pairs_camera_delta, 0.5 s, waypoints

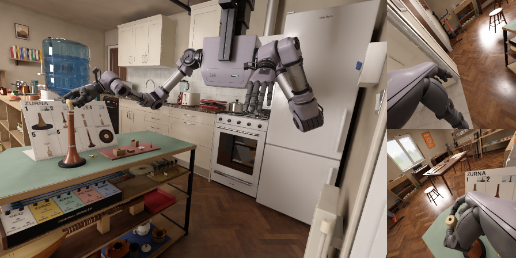R -540 -108 822, -14 71 -69, -96 6 26, 11, tips 16 28 108, 22 63 110, 5 45 63, -12 43 55, -28 40 51. L 205 -77 656, -9 98 19, 46 -13 88, 96, tips 15 12 123, 26 -105 124, 5 -106 125, -16 -106 122, -40 -102 103. Base. Camera 377, 8 -98 -20

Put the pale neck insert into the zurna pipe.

R: position x=-1 y=+17 z=+4 grip=-11 thumb thumb_x=+2 thumb_y=+8 thumb_z=-3 index index_x=+0 index_y=-8 index_z=-3 middle middle_x=+0 middle_y=+0 middle_z=+0 ring ring_x=+0 ring_y=+0 ring_z=+0 little little_x=+0 little_y=+0 little_z=+0 | L: position x=+0 y=+0 z=+0 | base forward=+0 left=+0 turn_left=+0.0
